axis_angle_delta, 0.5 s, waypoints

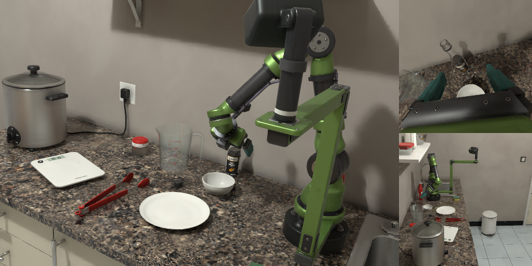R 305 -90 158, 9 -77 -63, -99 1 -15, 94. Camera -173 999 625, 46 -82 -35, -86 -51 8

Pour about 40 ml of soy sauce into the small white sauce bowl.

position: 1.5 -2.1 -5.7; rotation: -0.46 0.34 0.82 19.3
